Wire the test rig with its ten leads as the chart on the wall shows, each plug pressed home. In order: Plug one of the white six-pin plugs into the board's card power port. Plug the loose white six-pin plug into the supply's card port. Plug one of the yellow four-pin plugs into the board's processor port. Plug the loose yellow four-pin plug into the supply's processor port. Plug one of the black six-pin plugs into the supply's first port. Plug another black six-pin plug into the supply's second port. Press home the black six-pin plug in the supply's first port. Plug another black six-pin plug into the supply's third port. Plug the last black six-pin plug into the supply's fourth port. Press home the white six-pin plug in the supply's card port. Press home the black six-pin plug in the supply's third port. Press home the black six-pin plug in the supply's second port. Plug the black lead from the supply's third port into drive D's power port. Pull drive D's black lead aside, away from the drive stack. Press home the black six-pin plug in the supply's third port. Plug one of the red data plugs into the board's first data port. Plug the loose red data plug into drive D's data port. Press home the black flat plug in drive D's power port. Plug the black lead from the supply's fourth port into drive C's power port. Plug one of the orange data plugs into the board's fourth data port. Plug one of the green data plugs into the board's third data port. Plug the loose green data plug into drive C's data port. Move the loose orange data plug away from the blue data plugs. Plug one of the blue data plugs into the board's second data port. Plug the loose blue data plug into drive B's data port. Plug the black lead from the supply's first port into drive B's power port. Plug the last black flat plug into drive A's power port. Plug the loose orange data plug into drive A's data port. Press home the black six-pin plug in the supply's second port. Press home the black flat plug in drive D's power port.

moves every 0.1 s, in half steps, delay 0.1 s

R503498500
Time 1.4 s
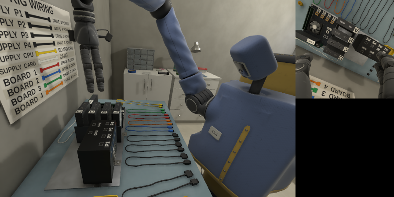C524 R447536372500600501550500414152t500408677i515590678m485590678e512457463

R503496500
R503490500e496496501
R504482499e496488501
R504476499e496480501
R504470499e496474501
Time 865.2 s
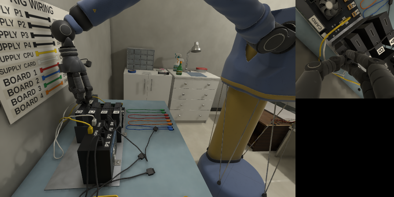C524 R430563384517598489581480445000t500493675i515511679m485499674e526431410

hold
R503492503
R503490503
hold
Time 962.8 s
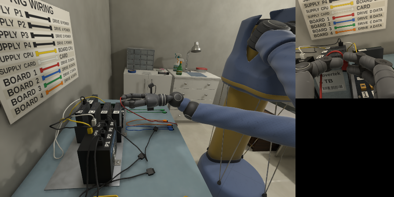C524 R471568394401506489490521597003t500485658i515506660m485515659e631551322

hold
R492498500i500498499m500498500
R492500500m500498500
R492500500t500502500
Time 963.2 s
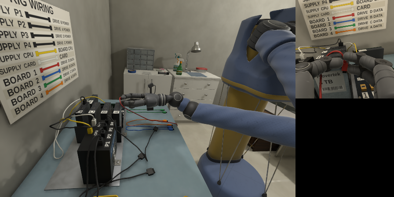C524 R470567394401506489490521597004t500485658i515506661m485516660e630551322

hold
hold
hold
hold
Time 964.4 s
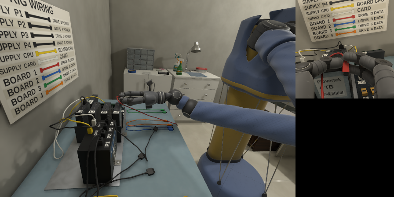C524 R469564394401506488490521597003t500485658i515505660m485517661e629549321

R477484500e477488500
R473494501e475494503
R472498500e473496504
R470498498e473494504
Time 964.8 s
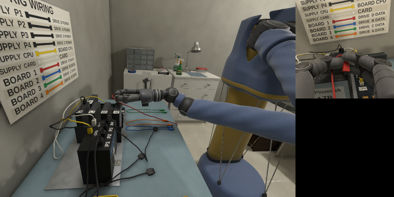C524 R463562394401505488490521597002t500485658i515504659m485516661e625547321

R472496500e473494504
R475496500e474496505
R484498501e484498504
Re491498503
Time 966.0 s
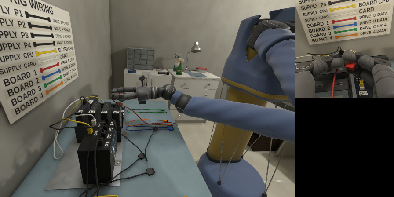C524 R462560394401509488490520597000t500487658i515503659m485514660e621544320

R551498520507496468500e502422467
R546500519507496468500e491404467
R541500516506496472500t500501500i500499500m500499500e482398470
R532500513506496477500e476408478
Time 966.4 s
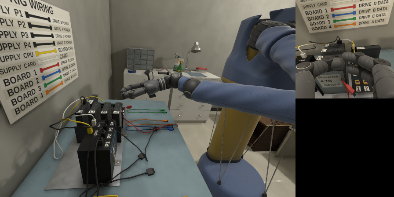C524 R472560397406531486491517598000t500488658i515503660m485514660e622529314

R528502512504498482500e473426490
R525500512503498480500i500502500m500499500e465436492
R521500507503498483500t500501499e466454500
R513500502e480476503
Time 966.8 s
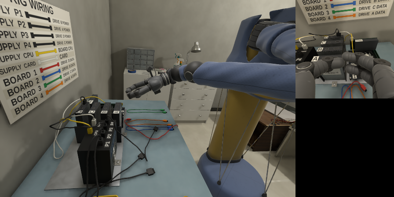C524 R478561399411543485491515598000t500488658i515504660m485513660e618513311

hold
R501498501t500501500
R501496501500500500500
R503496503t500495505i500506504m500504504
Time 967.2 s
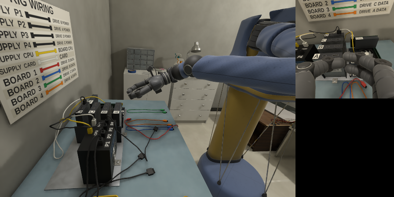C524 R479561399412546485491515598000t500489658i515505660m485512660e616510310

Rt500476517i500527517m500524516
Rt500448522i500551523m500553521
Rt500434513i500564515m500560514
Rt500448502i500557501m500551501
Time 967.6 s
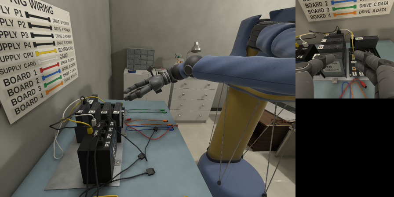C524 R479561399412546485491515598072t500452679i515543682m485550681e616510310

Ri500535495
Rt500490498i500518495m500513497
Rt500496499i500507498m500506499
Rt500496499
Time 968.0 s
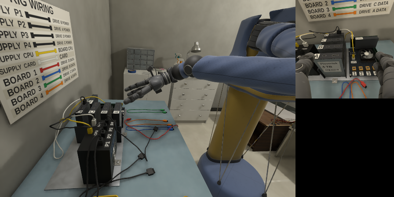C524 R479561399412546485491515598152t500412678i515589679m485589678e616510310

Rt500500499i500499500m500499500
R507502504501496496500t500511499i500490500m500489500e477482503
R517508500503492489500i500488500m500488500e450454506
R520510497504488484500t500510499i500490499m500490499e426434510
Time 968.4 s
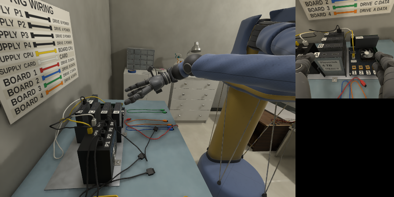C524 R480562399413548484490514598144t500417677i515583679m485583679e614508311

R523512492504486482500t500507500i500490499m500490499e415426522
R526512492505484479500t500506500i500489500m500489500e405430529
R528514489506482477500t500505500i500488500m500488500
R530516488506478475500t500506500i500488500m500488500e402406540
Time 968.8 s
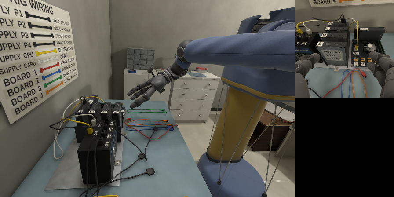C524 R485566398422559479483512598120t500427677i515570678m485569678e600495314

R534520489509476472500t500507500i500488500m500488500e405378546
R537522489510476470500t500508500i500488500m500488500e422376546
R538524488510476470500t500508500i500488500m500488500e443394542
R537518486512476472500t500509500i500488500m500488500e460406536
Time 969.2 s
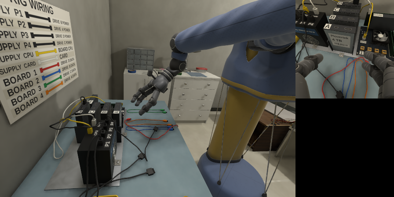C524 R493572394438574473469509595097t500435677i515555678m485554678e584473321

R538522488514476472500t500509500i500488500m500488500e476422529
R538522488516476473500t500509500i500488500m500488500e486438522
R537522486516478473500t500509500i500488500m500488500e494446517
R537522486519478473500t500511500i500488500m500488500e506468506
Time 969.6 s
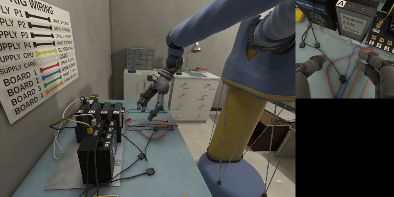C524 R501577391458587472455507589071t500446677i515540678m485540678e579455327

R537522486520478475500t500512500i500488500m500488500e517498492
R537522486520478478500t500512500i500488500m500488500
R537524486521478479500t500512500i500495500m500495500
R537524486521478479500t500512500i500495500m500495500
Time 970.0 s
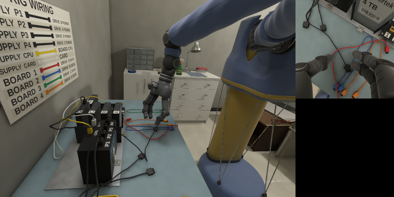C524 R509583388478596480442504581043t500461677i515526678m485525678e582452326

R538524485521478479500t500512500i500496500m500497500
R537524486523478480500t500501500i500498500m500498500
R537524486523478480500t500502499i500496499m500496499
R528518489517484486500t500505500i500499500m500499500
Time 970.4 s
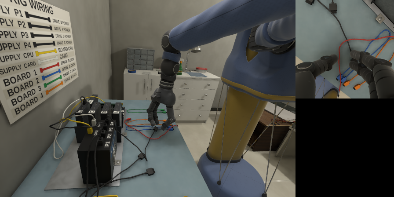C524 R517589385495600494429500571030t500470677i515522678m485522678e590459320

Rt500505500
R503498500t500505500
Rt500501499i500498499m500499499
Rt500502500i500501500m500501500
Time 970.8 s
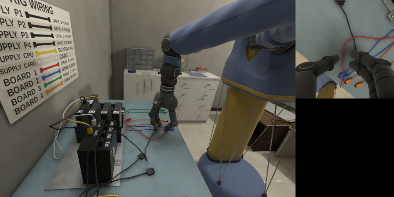C524 R520591383500600500426500567023t500476676i515521678m485521678e594462318

Ri500501500m500501500
hold
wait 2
R503524500501500499500
R504550496
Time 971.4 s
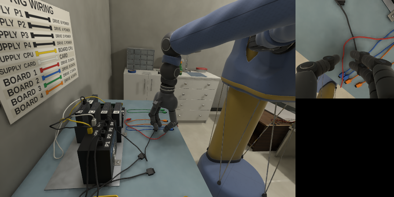C524 R520591383500600500426500567022t500477677i515522678m485522678e595462318

R503550497
R501532499
R503514503
hold
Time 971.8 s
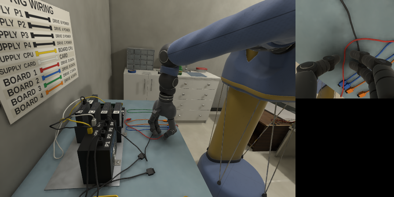C524 R520601382501600501426500567022t500477677i515522678m485522678e593469317

hold
Rt500499500
Rt500503500i500497500m500497500
Rt500504500i500496500m500496500
Ri500496500m500496500
Rt500505500i500496500m500496500
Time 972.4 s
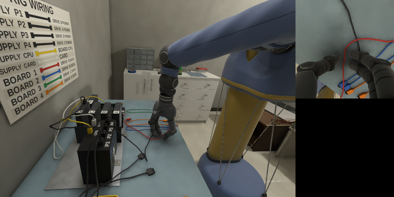C524 R521602382500600500426500567018t500479676i515520678m485520678e593469317

Rt500505500i500496500m500496500
Rt500505500i500496500m500496500
Rt500505500i500496500m500496500
Rt500505500i500496500m500496500
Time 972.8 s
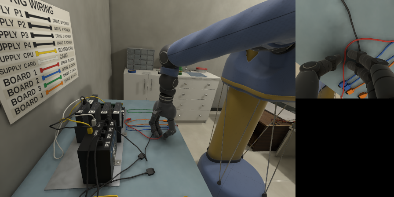C524 R521601382501600500426500567010t500483677i515515678m485515678e593469317

Rt500505500i500496500m500496500
Rt500505500i500496500m500495500
Rt500506500i500495500m500495500
Rt500506500i500495500m500495500
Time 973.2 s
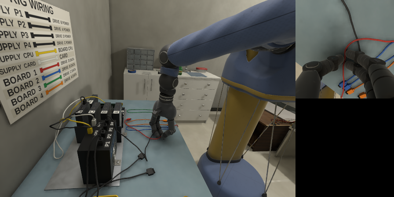C524 R521601382501600500426501567001t500487677i515510678m485510678e593469317

Rt500506499i500495500m500495500
Rt500507499i500494500m500495500
Rt500506497i500496498m500497498
Rt500512495i500492496m500492496
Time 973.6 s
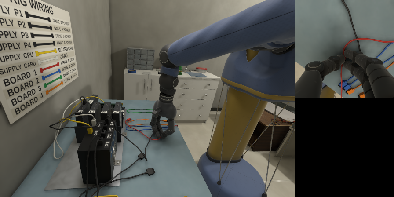C524 R521601382501600500426501567000t500489678i515507679m485507679e593469317

R500498503t500517492i500489494m500488494
R501488504t500517493i500489495
R506474509t500516493
R513460516
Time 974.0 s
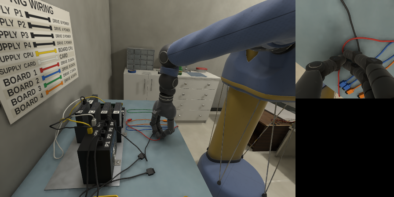C524 R520601383501600500426500567000t500492677i515506678m485505678e593469317

R518456519
R518454521e503470503
R513466516e499476504
R506484509e494498503
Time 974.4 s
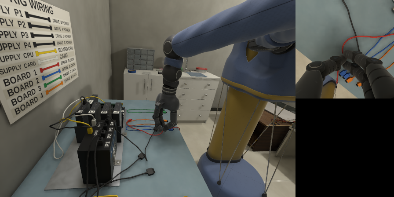C524 R523592386500600500426500567000t500493677i515506678m485505678e595463317

Re497504500
R500498500
hold
hold
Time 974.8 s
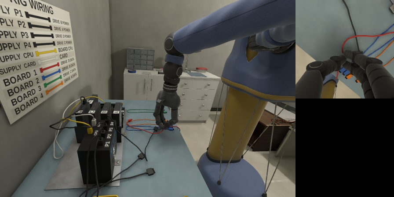C524 R524591387500600500426500567000t500493677i515506678m485505678e595462318

R522480523
R542462543
R550452552e493442515
R547452551500502500500e488424522
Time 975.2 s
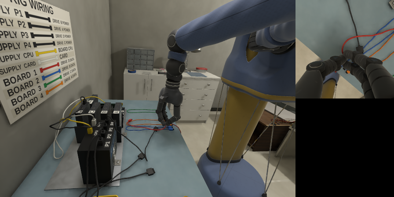C524 R528587391500600500426500567000t500493677i515506678m485505678e596459318

R543448550500508500500
R538444547501512499500
R533438540501514499500
R528434540501516499500
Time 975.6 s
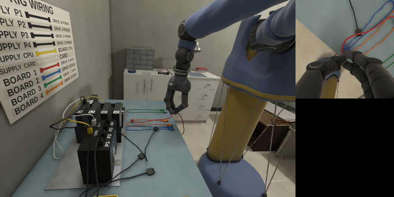C524 R537576401499600500429500571000t500493677i515506678m485504678e595445321

R522432543501520499500
R515434547500524497500
R502436551500524497500
R489440555501524499500
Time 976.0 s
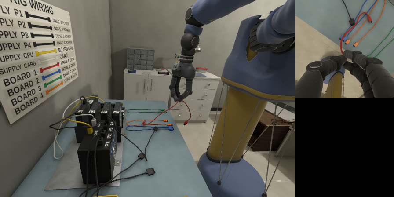C524 R542562410500600500440500580000t500493677i515506678m485504678e595436325

R480444556501526499500e464466535
R475448558500528500500
R474450559500530500500
R475450561501532499500
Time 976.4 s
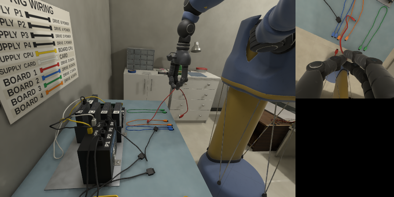C524 R538550421500600500457500590000t500493677i515506678m485504678e588427333

R478454558501534499500
R481458555500536500500e463476536
R484462549500538500500e478444549
R487466547501538501500e487438552
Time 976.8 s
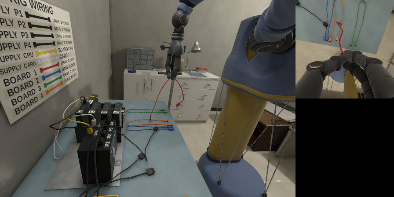C524 R533540433500600500481500598000t500493677i515506678m485504678e579421341

R490468544501538501500e485462539
R490470541501538499500
R492474538501538499500
R492474538501538501500
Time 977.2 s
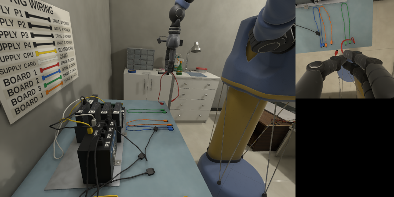C524 R530534442500600500510500599000t500493677i515506678m485504678e576411351

R495476538501538501500
R497478540500538500500
R497482540500538500500
R498484538500538500500
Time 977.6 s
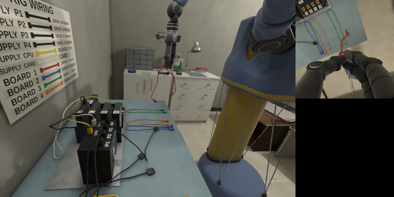C524 R528529450500600500538500592000t500493677i515506678m485504678e572408357

R501486535500538500500
R502486537501538499500
R504490535501538499500
R505492537500538500500
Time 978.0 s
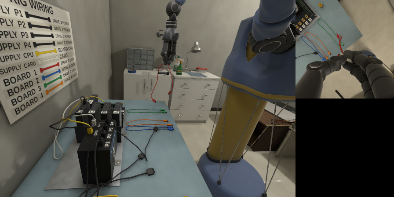C524 R527526458500600500563500577000t500493677i515506678m485504678e568406362

R507494535500538500500
R507494535501538501500
R508496534501538501500
R508496534500538500500
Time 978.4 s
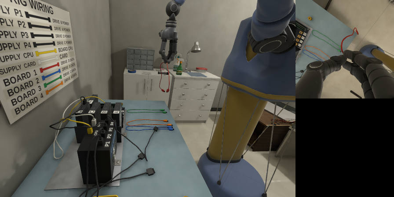C524 R528525465500600500583500556000t500493677i515506678m485504678e565405367

R507496535500538500500
R507496533501536499500
R507496521501522499500
hold
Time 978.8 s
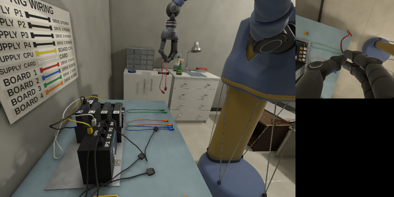C524 R529525472500600500595500530000t500493677i515506678m485504678e561404373

hold
hold
hold
R501498504
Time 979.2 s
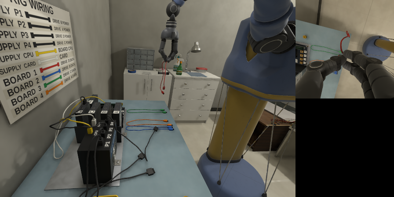C524 R530525472501600501596499528000t500493677i515506678m485504678e561404373

hold
R503498503499500501500
hold
hold
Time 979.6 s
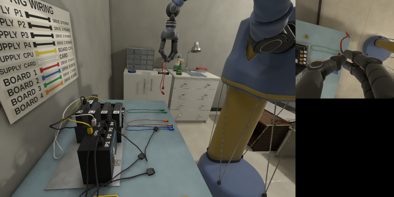C524 R530525473500600500596500528000t500493677i515506678m485504678e561404373

hold
hold
hold
hold
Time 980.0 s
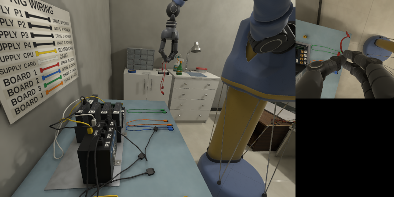C524 R530525473500600500596500528000t500493677i515506678m485504678e561404373

hold
hold
hold
hold
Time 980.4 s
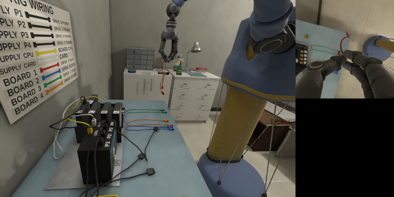C524 R530525473500600500596500528000t500493677i515506678m485504678e561404373

R494528497500506500500
R486560491500510500500
R480574488500512500500
R476570490500510500500e470528510
